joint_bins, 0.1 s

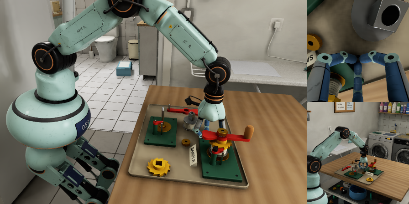R joints 11 41 78 2 51 -42, 563 -109 11, 1 0 -100, 87 50 0, 8, tips 0 -12 133, 11 6 133, -10 6 133. Torso joints 221. Base. Camera 437 -735 479, -10 87 -48, 99 13 2

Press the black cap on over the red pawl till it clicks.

129 122 135 128 127 126 0 128 128 128 128 128 128 128 128 128 128 128 128 128
